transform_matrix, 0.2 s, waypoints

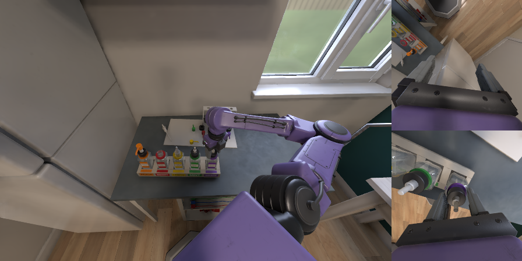R 337 -325 154, 0 0 -100, -8 -100 0, 47. L 379 250 534, 0 0 -100, 0 100 0, 94. Base. Head -38 46. Camera 114 -49 659, 55 -43 -72, -61 -79 0
right matrix: 0.997 -0.083 0.001 0.337 -0.083 -0.997 -0.002 -0.325 0.001 0.002 -1.000 0.154; gripper: 0.047
left matrix: -1.000 0.000 0.001 0.379 0.000 1.000 0.001 0.250 -0.001 0.001 -1.000 0.534; gripper: 0.094
base: 0.000 0.000 0.000
head: -0.661 0.804

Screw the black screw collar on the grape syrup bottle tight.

right matrix: 0.871 0.492 0.002 0.337 0.492 -0.871 -0.001 -0.325 0.001 0.002 -1.000 0.154
